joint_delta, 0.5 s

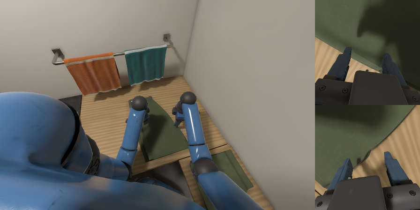R joints -32 31 81 8 -106 -76, 529 103 722, 2 17 -98, 93 36 8, 66. L joints 9 1 124 -7 -113 -43, 442 299 724, 19 14 -97, -48 -85 -22, 64. Torso joints 646. Base. Head 25 52. Camera 98 32 1405, 56 26 -79, 42 -91 0

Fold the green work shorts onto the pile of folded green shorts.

R458539406458532349503 L533435540543489341508 E500500
